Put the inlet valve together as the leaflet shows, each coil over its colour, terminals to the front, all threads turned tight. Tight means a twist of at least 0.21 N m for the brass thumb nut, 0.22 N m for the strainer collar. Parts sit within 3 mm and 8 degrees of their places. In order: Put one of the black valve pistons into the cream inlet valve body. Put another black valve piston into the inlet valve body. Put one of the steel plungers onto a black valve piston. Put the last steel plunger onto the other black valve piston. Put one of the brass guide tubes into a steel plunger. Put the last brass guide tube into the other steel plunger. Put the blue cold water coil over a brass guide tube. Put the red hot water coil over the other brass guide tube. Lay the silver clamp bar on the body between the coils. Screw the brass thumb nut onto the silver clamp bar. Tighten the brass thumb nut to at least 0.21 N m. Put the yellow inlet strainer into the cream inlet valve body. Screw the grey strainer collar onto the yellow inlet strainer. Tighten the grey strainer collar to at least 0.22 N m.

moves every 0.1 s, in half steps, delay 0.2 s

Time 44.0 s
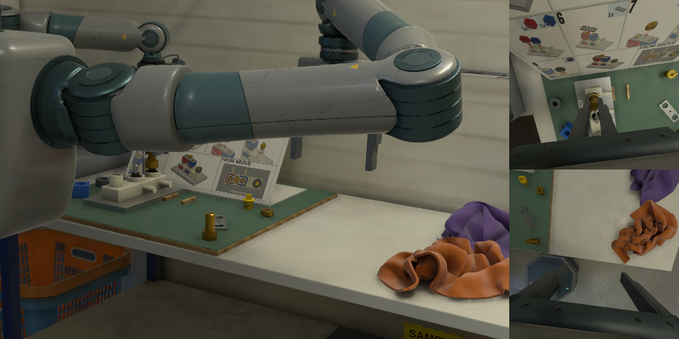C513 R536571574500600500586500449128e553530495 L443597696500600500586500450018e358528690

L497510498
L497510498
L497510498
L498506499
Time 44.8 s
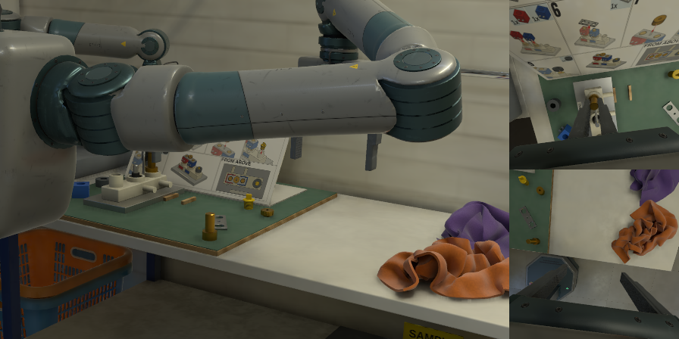C513 R536571574500600500586500449128e553530495 L443601696500600500586500450018e358530690

hold
hold
hold
hold
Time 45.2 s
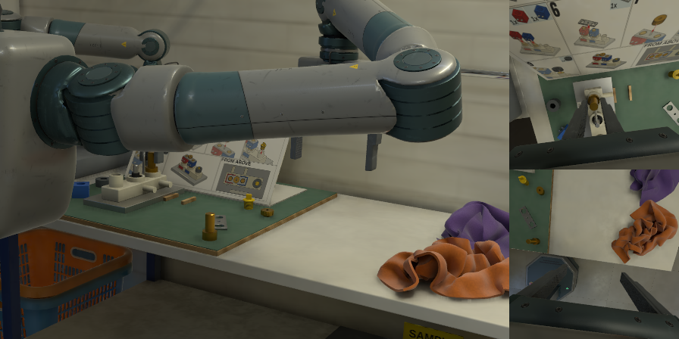C513 R536571574500600500586500449128e553530495 L443601696500600500586500450031e359530690

hold
L498482499
L498462499501500498511
L500430496
L503410486
L517416457e523448488
L534438423
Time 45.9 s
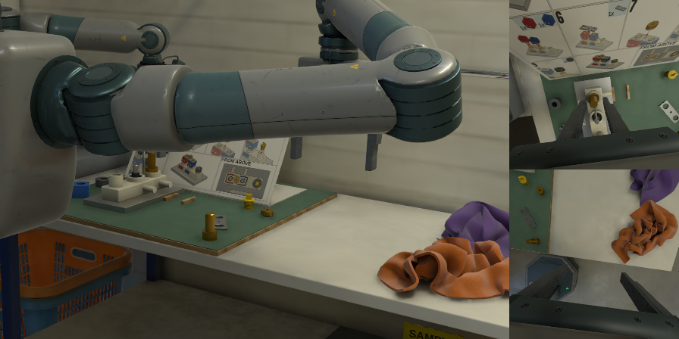C513 R536571574500600500586500449128e553530495 L444592695500600500586500450042e358525689

L551472389
L562498369
L566516358
L567526356
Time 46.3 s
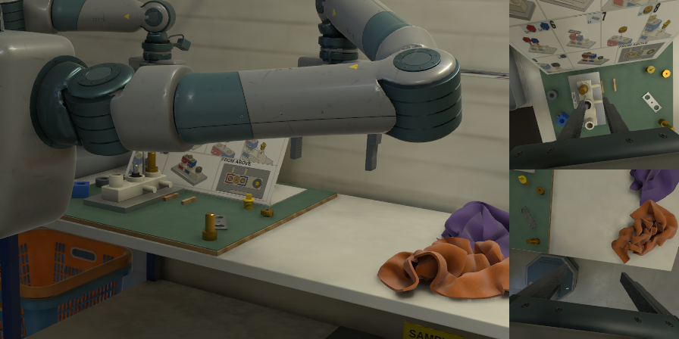C513 R536571574500600500586500449128e553530495 L450584682500600501586500450042e367519687

L567532356e598504472
L566536358e604506466
L566538358e608508459
L566540358
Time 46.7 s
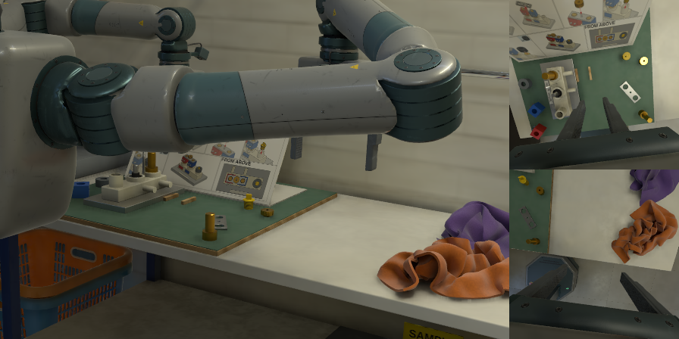C513 R536571574500600500586500449128e553530495 L462589657500600501586501450042e383519682

L565542360498500499500
L563542363
L557540378
L548536398
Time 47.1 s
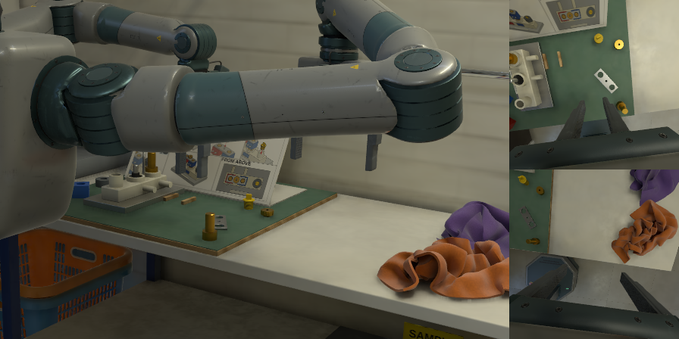C513 R536571574500600500586500449128e553530495 L474596633500600501586501450042e403521673

L532530431
L516524459
L505514482
hold
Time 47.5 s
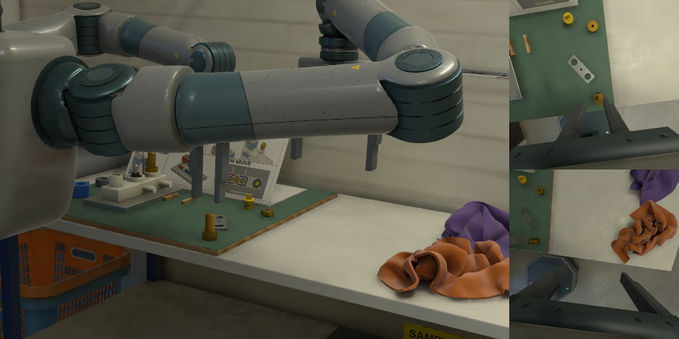C513 R536571574500600500586500449128e553530495 L482603616500600500586501450042e414525665

hold
hold
L498508499
L497520498
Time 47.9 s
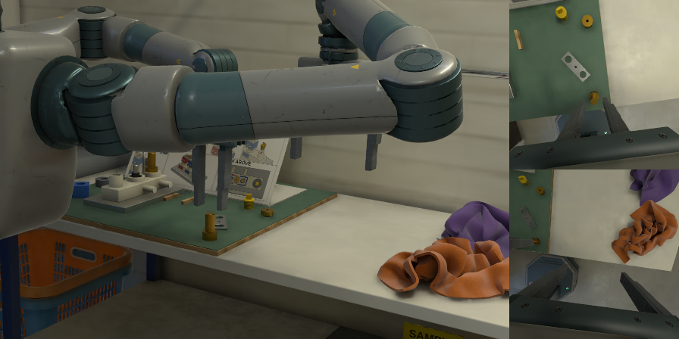C513 R536571574500600500586500449128e553530495 L482604615500600500586500450042e415525665

L497532498
L497536498
L497534498
L498526499
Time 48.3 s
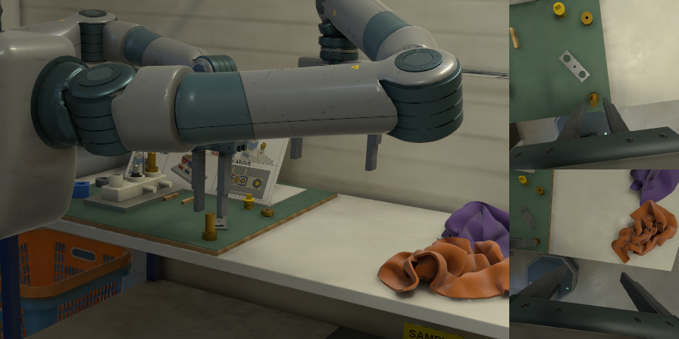C513 R536571574500600500586500449128e553530495 L482609615500600500586500450042e415528665

L498514499
hold
hold
hold
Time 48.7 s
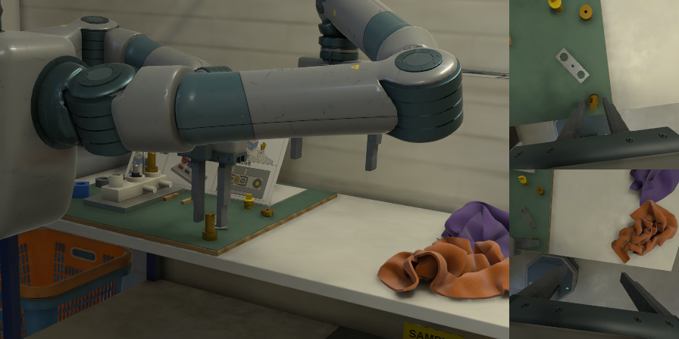C513 R536571574500600500586500449128e553530495 L482613615500600500586500450042e416531665

L498498499500500500460
L498498499500500500460
L498498499500500500475
hold
hold
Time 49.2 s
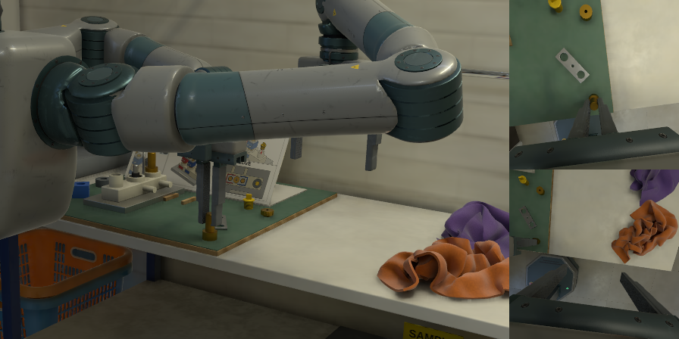C513 R536571574500600500586500449128e553530495 L482613615500600500586500450018e416531665

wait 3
L497484501
L493468505
L479448525e473462515
L462436552e451458530
L441432581e419460551
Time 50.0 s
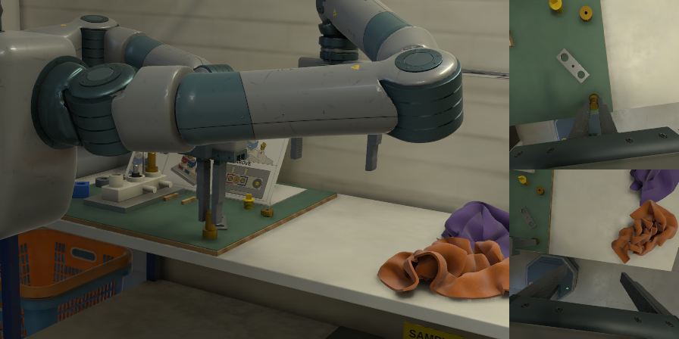C513 R536571574500600500586500449128e553530495 L482610615500600500586500450018e414528666

L426438603e401468559
L418446614
L415456620
L412462620
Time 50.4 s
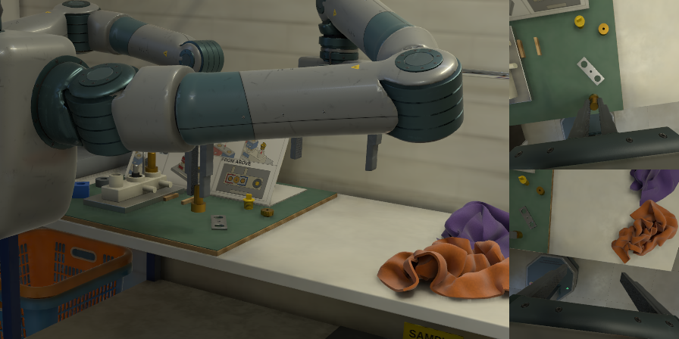C513 R536571574500600500586500449128e553530495 L471598632501600500586499450018e398521676

L411466622
L410470624
L412474625e384498531
L413480623e388500524
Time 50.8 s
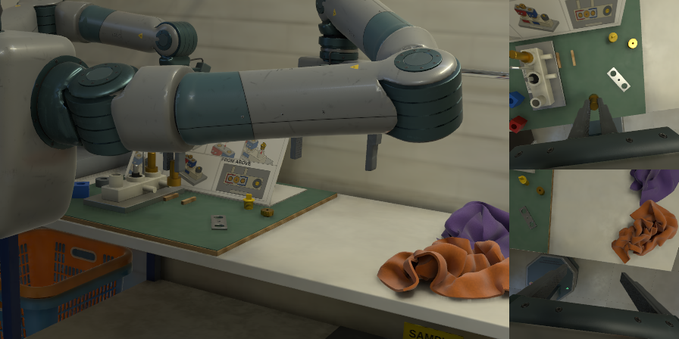C513 R536571574500600500586500449128e553530495 L456592654500600500586499449018e376520685

L415484620e398506519
L424492607e413510513
L437498588e431512509
L455506560e456510505
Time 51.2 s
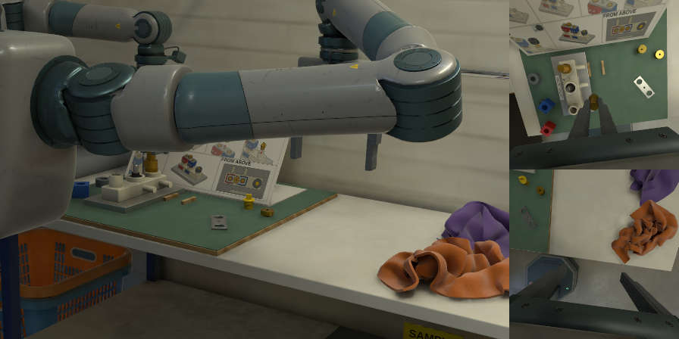C513 R536571574500600500586500449128e553530495 L443589672500600500586499450018e357521689

L472510534
L485510515
hold
hold
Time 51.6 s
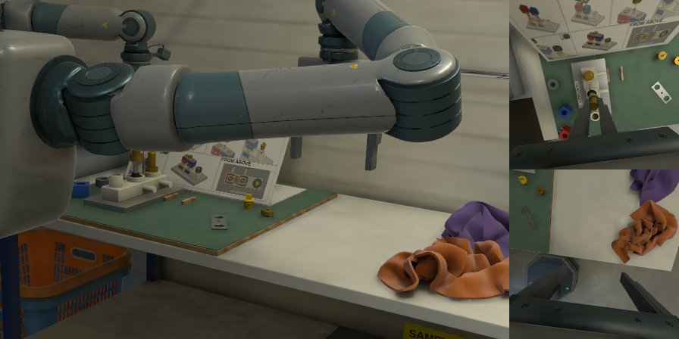C513 R536571574500600500586500449128e553530495 L436591683500600500586500450018e351522689

L498498499
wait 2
L498500499
L498502499
L498506499
L498508499
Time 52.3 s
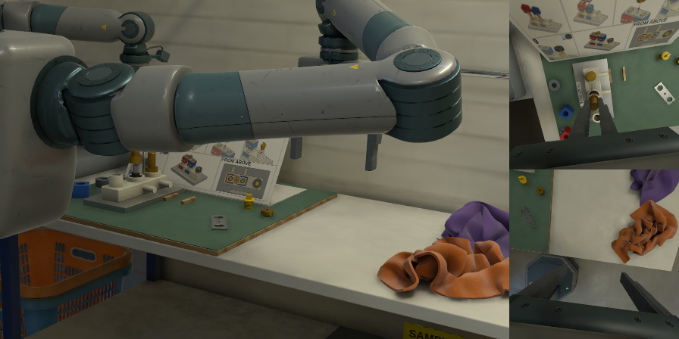C513 R536571574500600500586500449128e553530495 L436591683500600500586500450018e351523689

L497510498
L496512500
L497512501
L497510501
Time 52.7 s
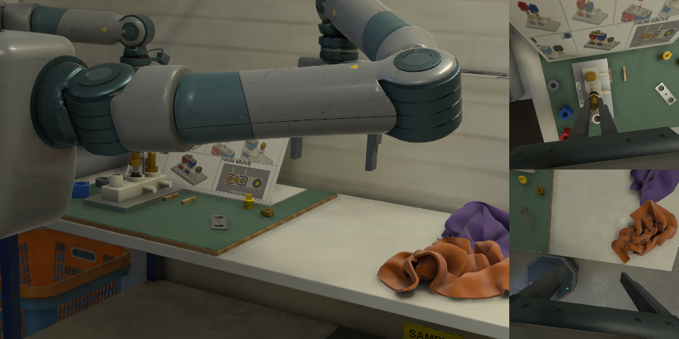C513 R536571574500600500586500449128e553530495 L436593683500600500586500450018e351524690

L498510499
L498510499
L498512499
L498512499
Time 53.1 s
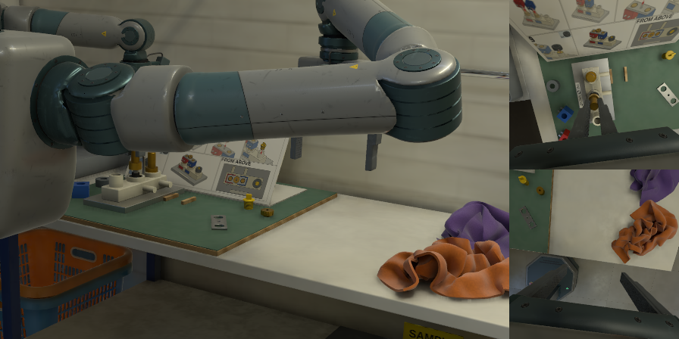C513 R536571574500600500586500449128e553530495 L436596683500600500586500450018e351525690

L497512498
L497510498
L498510499
L498510499
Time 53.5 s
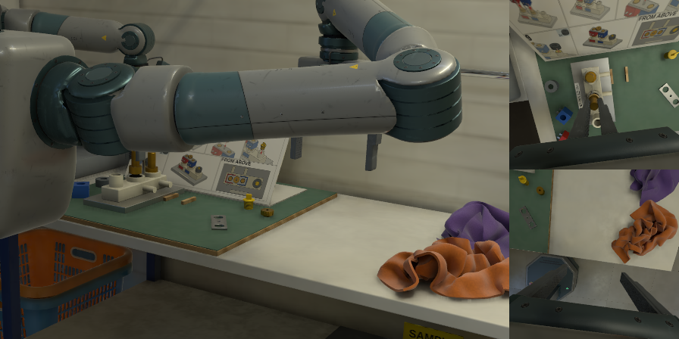C513 R536571574500600500586500449128e553530495 L436598683500600500586500450018e351526690

L498512499
L498510499
hold
L496502500
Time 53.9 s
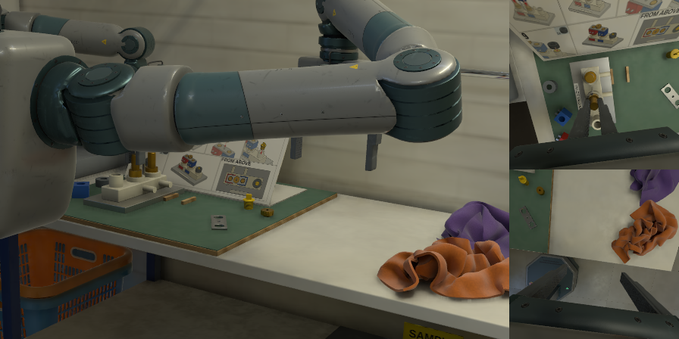C513 R536571574500600500586500449128e553530495 L436600683500600500586500450018e351528690

hold
hold
L498500499500500500513
hold
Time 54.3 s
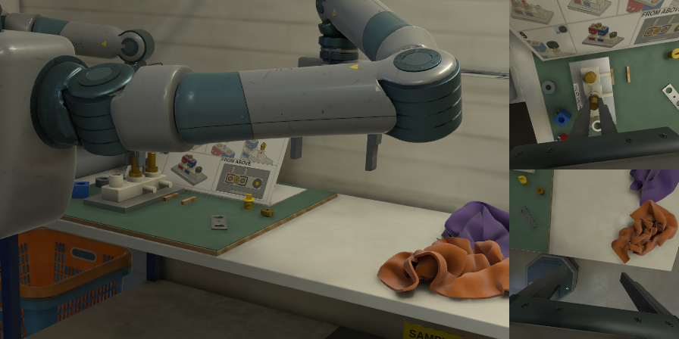C513 R536571574500600500586500449128e553530495 L436601683500600500586500450018e351528690

hold
hold
hold
hold
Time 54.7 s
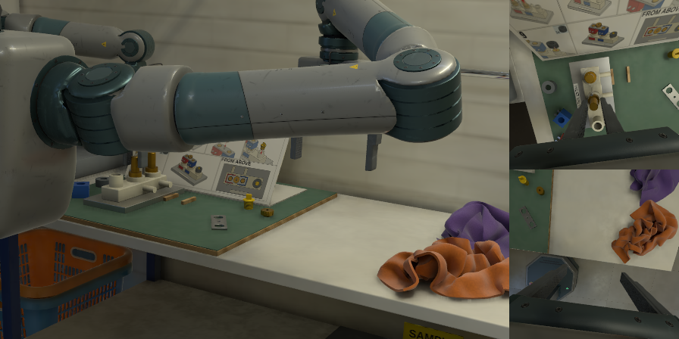C513 R536571574500600500586500449128e553530495 L436601683500600500586500450031e351528690

L498482499
L496466500500498500530
L493452501500492500500
L486450501500480500500
L472456501500460500500e475470495
L457466499500440500500e462472495
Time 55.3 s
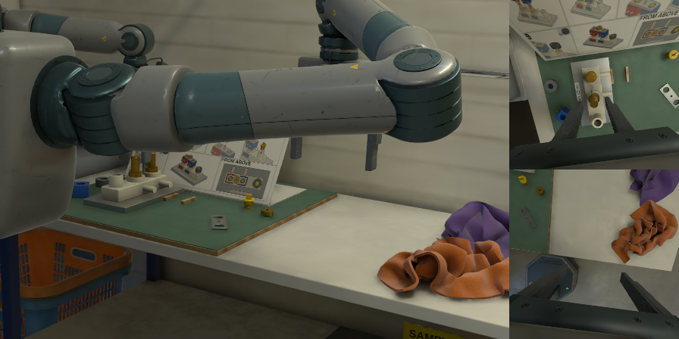C513 R536571574500600500586500449128e553530495 L435594683500600500589500454061e350525690

L440480501500418500500e446478495
L427496503498402499500e429490495
L420512503498392499500
L418524502500388500500
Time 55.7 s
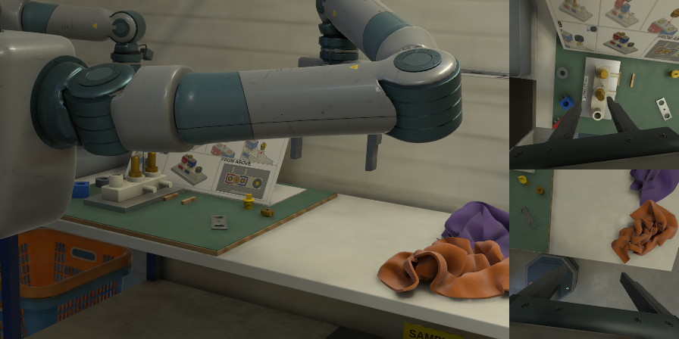C513 R536571574500600500586500449128e553530495 L428590683500600500599500488061e341520689

L421534502500386500500
L426542502500386500500
L435550502500388500500e442518493
L446552502500388500500e456518493
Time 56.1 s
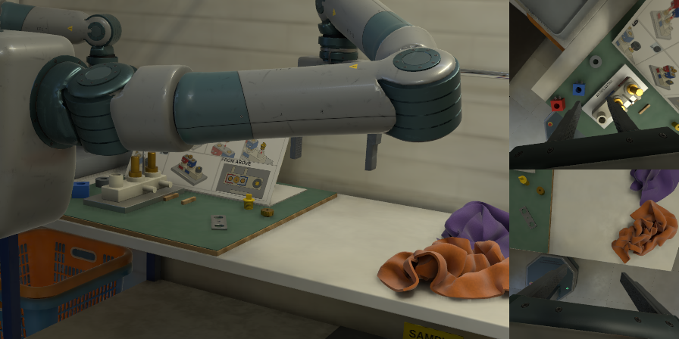C513 R536571574500600500586500449128e553530495 L413596684500600500580500560061e328523688

L461550501498388499500e471514495
L472546501498392499500
L482538499500404500500
L489530499500420500500
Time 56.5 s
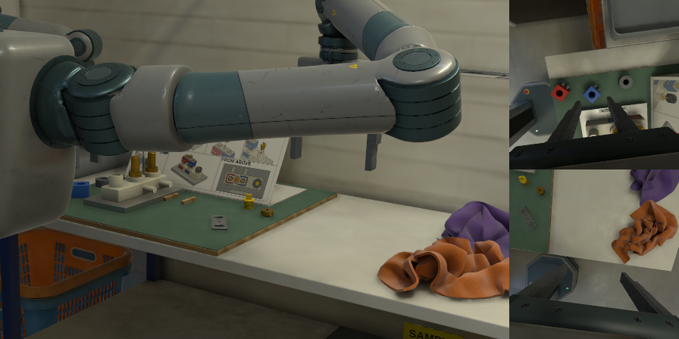C513 R536571574500600500586500449128e553530495 L406604685500600500533500594061e321525687

L494520499500442500500
L497512498500462500500
L498506499
hold
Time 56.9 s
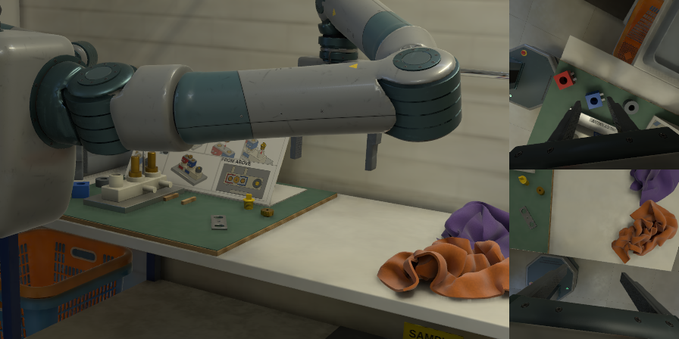C513 R536571574500600500586500449128e553530495 L404609685500600500485500599061e320527687

hold
L498500499500500500500
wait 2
L498498499
L498504499
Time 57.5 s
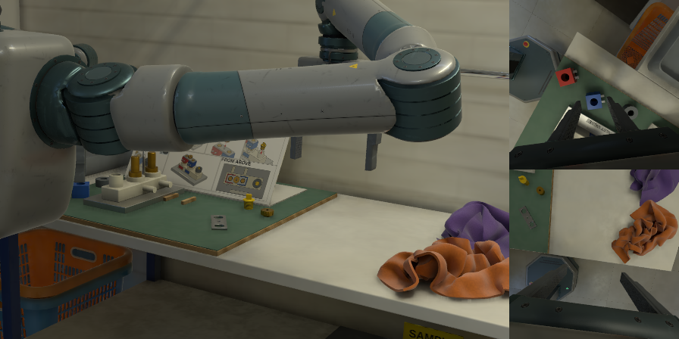C513 R536571574500600500586500449128e553530495 L404610685500600500482500598061e320528687

L498516499
L499528497
L499530497
L498524499
L498512499
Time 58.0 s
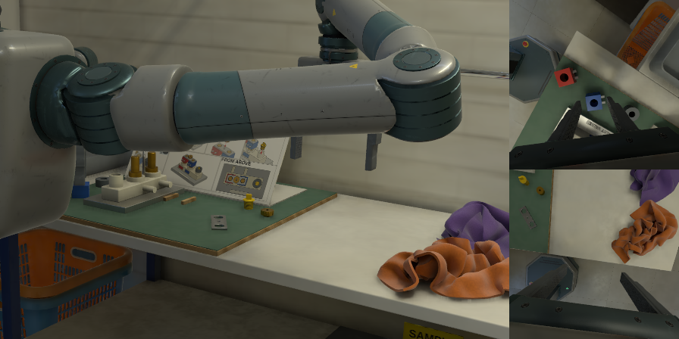C513 R536571574500600500586500449128e553530495 L404614684500600500482500598061e321530687

hold
hold
hold
L500498500
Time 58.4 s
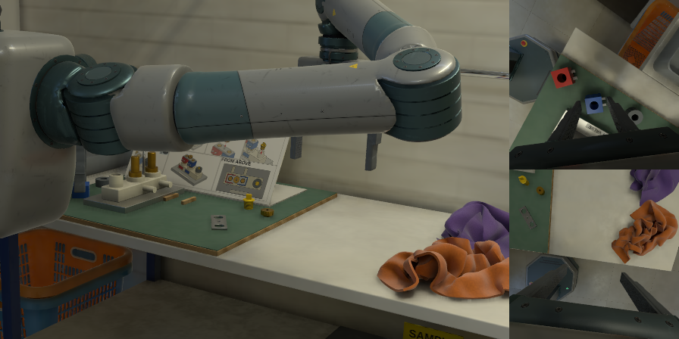C513 R536571574500600500586500449128e553530495 L404616684500600500482500598061e321531688

L502498501500500500460
L503498499500500500460
L501498498500500500460
L498500499501500498490
L498500499501500498490
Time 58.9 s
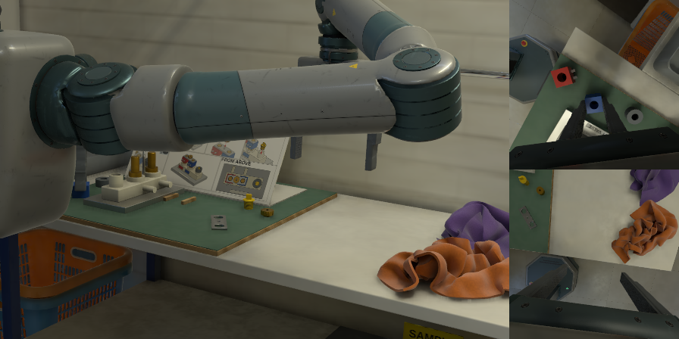C513 R536571574500600500586500449128e553530495 L404615684500600500482500598038e321531688

L498498499500500500490
hold
hold
hold
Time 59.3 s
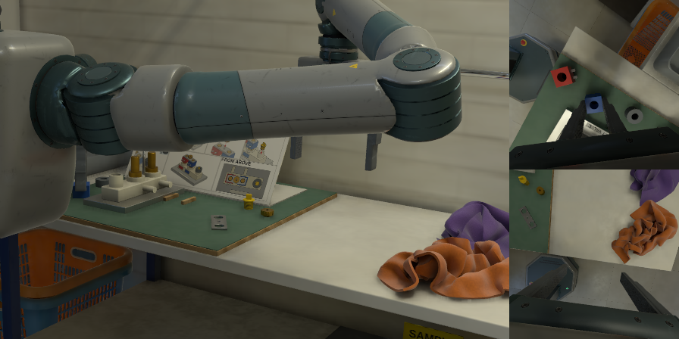C513 R536571574500600500586500449128e553530495 L404615684500600500482500598038e321531688

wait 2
L498484499
L498466499500496500500e499478497
L505434498501484498500e503462495
L517408498500468500500e516448495
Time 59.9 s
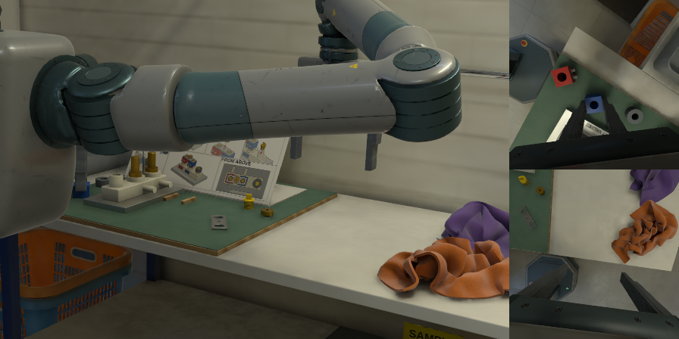C513 R536571574500600500586500449128e553530495 L404614684500600500482500598038e321530687

L543388497500450500500e540438497
L571382496500438500500e571432501
L599398496500432500500e602436502
L618422495500428500500e621444501
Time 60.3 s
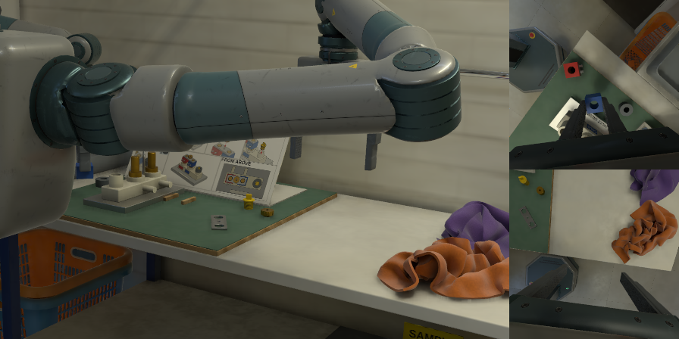C513 R536571574500600500586500449128e553530495 L411596684500600500457500591038e326520687

L616458494500428500500
L600484494500432500500
L566506496501446498500
L536514497501462498500
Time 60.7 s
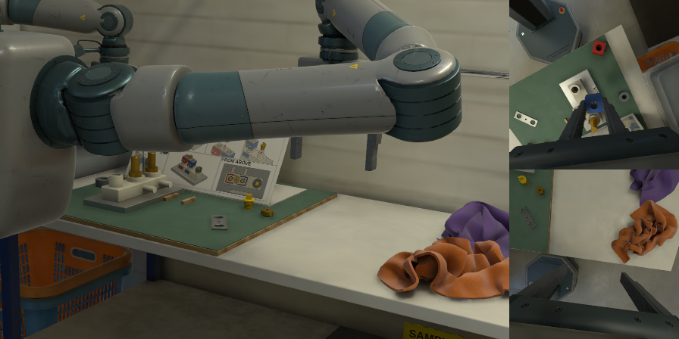C513 R536571574500600500586500449128e553530495 L429587683499600499427500568038e346511687

L512514500501480498500
hold
hold
L498498499
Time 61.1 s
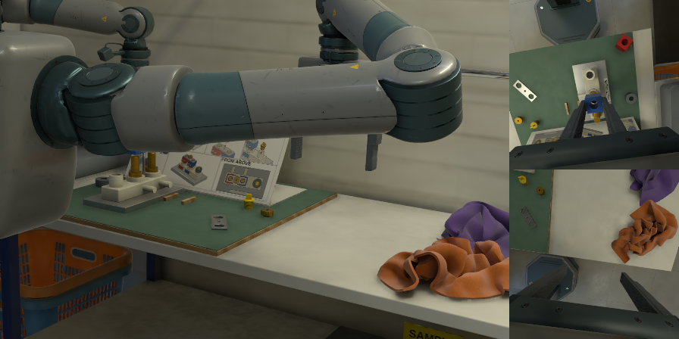C513 R536571574500600500586500449128e553530495 L435589683500600500414500551038e351512687

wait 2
L498500499
L498502499
L498506499
L498510499
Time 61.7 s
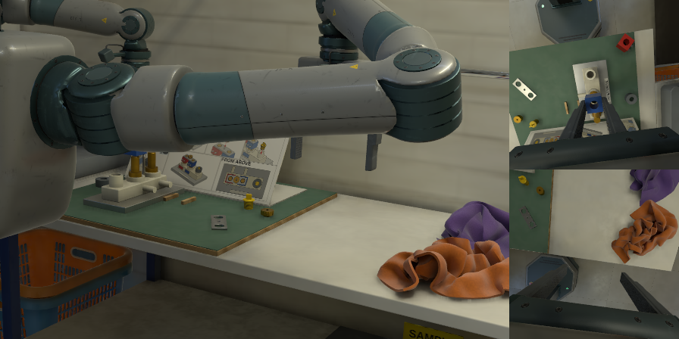C513 R536571574500600500586500449128e553530495 L436589683500600500414500551038e351512687

L498512499
L498510499
L498510499
L497510498
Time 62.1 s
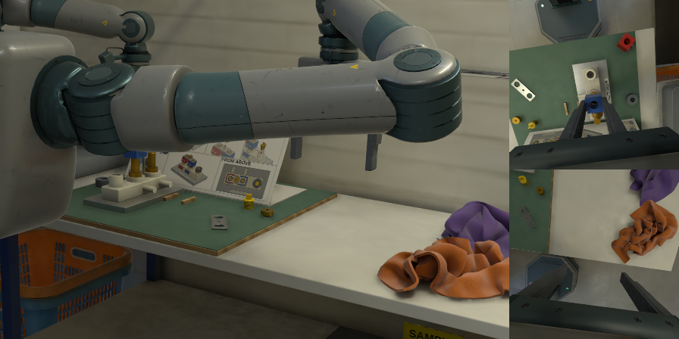C513 R536571574500600500586500449128e553530495 L436591683500600500414500551038e351513687

L497510498
L496510500
L497510501
L498512499
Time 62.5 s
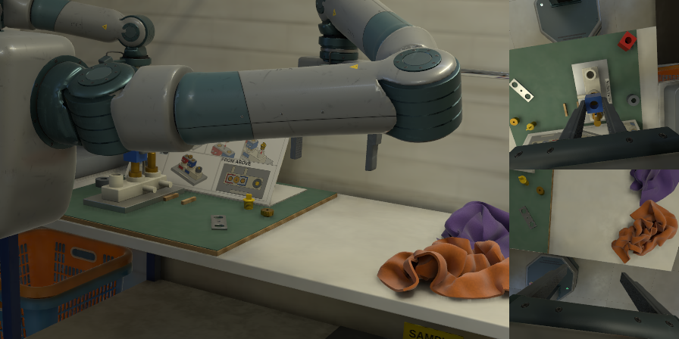C513 R536571574500600500586500449128e553530495 L436593683500600500414500551038e351514687

L498512499
L497512498
L497510498
L498510499
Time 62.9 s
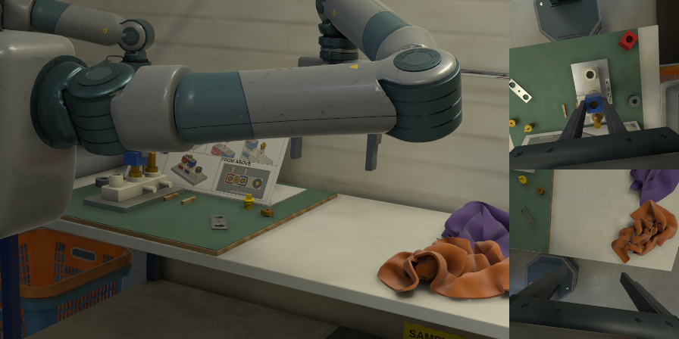C513 R536571574500600500586500449128e553530495 L436596683500600500414500551038e352516688

L498510499
L498510499
L497510501
L497510501
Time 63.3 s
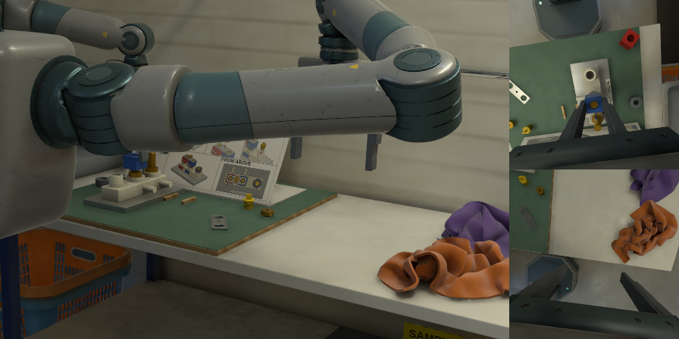C513 R536571574500600500586500449128e553530495 L436598683500600500414500551038e352517688

L497508498
hold
L497500498
hold
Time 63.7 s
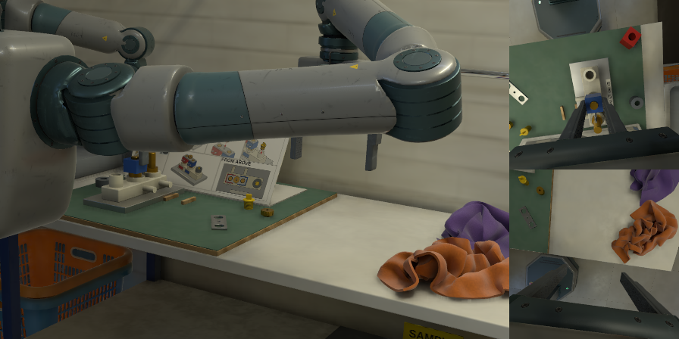C513 R536571574500600500586500449128e553530495 L436600683500600500414500551038e352518688

hold
L497500501500500500513
hold
hold
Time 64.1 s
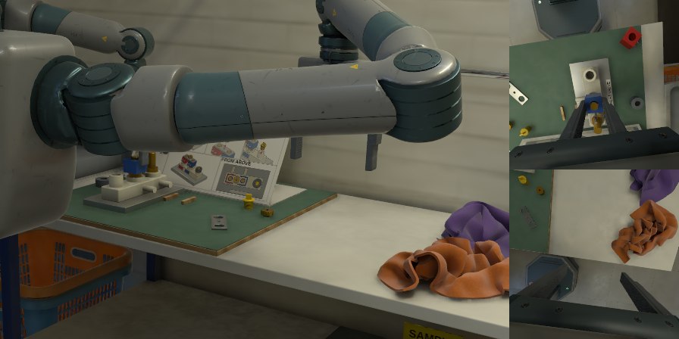C513 R536571574500600500586500449128e553530495 L435600683500600500414500551051e352518688

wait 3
L497484498
L493468496500502500511
L477452492500510500500e479470493
L452448483500520500500e456472493
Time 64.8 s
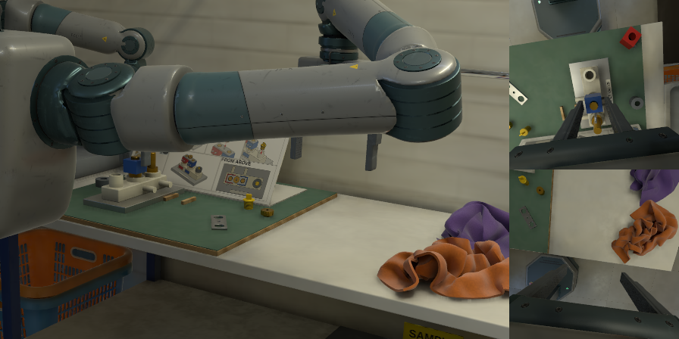C513 R536571574500600500586500449128e553530495 L435598683500600500414500551062e351517688

L417466472501532498500e423484494
L389494461500542500500
L371526456500550500500
L366544453499552502500
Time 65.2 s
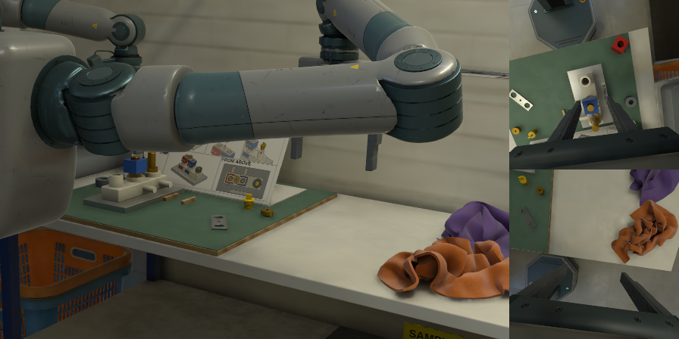C513 R536571574500600500586500449128e553530495 L426592680500600501421500562062e339513687

L369558452497552501500
L377562454497552501500e388546483
L393560461499550502500
L415554468499544502500
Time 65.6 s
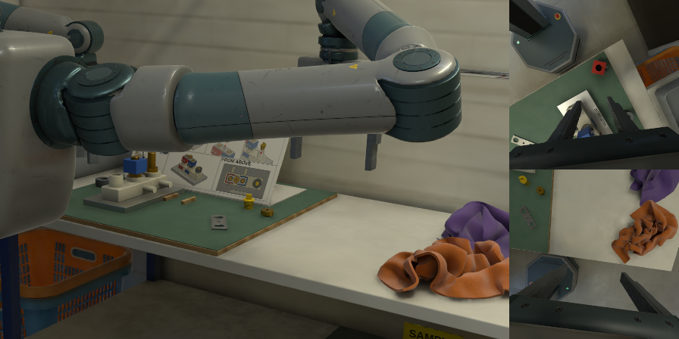C513 R536571574500600500586500449128e553530495 L404599672501600500444500583062e318521685

L442542477499534502500
L464528487500524500500
L483514493
hold
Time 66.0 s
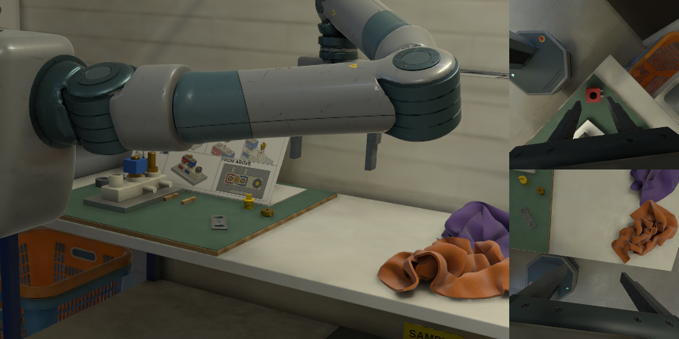C513 R536571574500600500586500449128e553530495 L390609667500600500468500595062e307526683

hold
hold
hold
hold
L498512499
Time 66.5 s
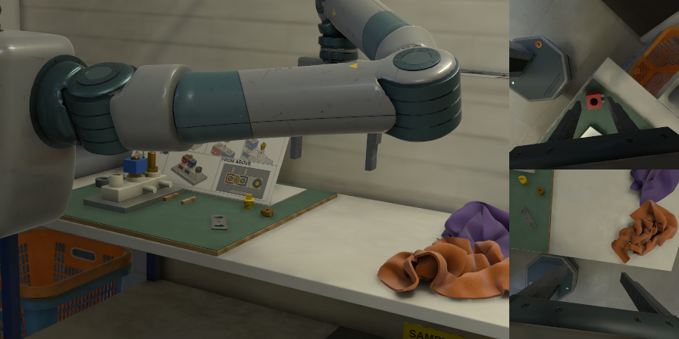C513 R536571574500600500586500449128e553530495 L389610667500600500470500595062e307527682

L498524499
L498532499
L500528500
L499518497
hold
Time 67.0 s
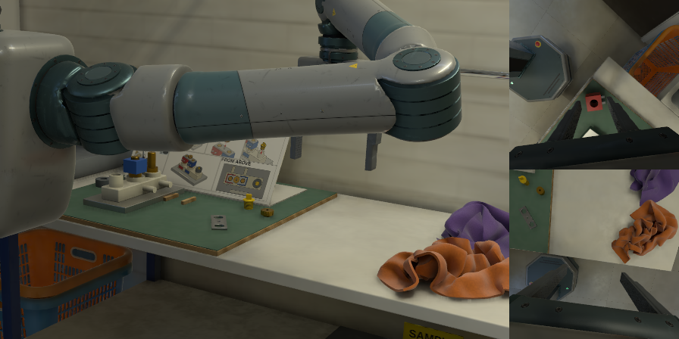C513 R536571574500600500586500449128e553530495 L389614667500600500470500595062e307530683

hold
hold
L498500499500500500460
L498500499500500500460
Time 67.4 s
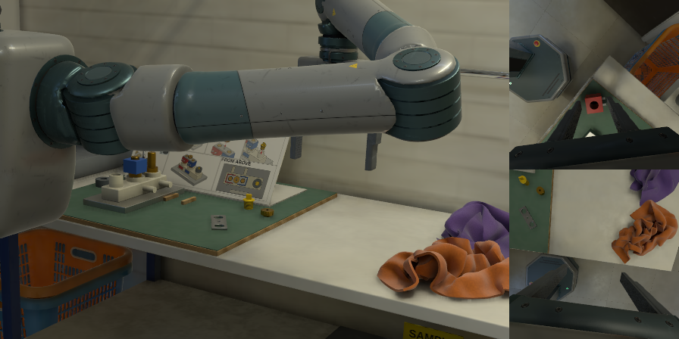C513 R536571574500600500586500449128e553530495 L389615666500600500470500595062e307530683

L498498499500500500460
L498498499500500500463
hold
hold
